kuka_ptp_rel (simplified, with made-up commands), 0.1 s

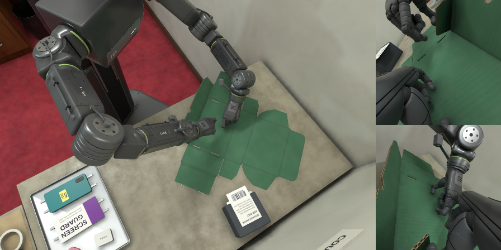R joints 103 32 -141 103 13 -2 81, 499 -72 56, 6 12 -99, 46 88 14, 32, tips 12 9 91, 13 69 91, 6 36 62, -9 33 55, -18 33 50. L joints 45 18 -49 71 70 -68 -50, 550 36 1, 0 0 -100, -17 99 0, 32, tips 12 -9 91, 13 -70 91, 5 -37 63, -8 -34 55, -18 -33 50. Torso joints 722. Base. Camera 597 -437 950, -17 36 -92, 88 48 3

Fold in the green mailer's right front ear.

R: PTP_REL {A1 -0.82, A2 0.34, A3 0.60, A4 1.11, A5 -0.33, A6 -1.45, A7 -0.31}
R: GRIP(31.3)
L: GRIP(32.8)
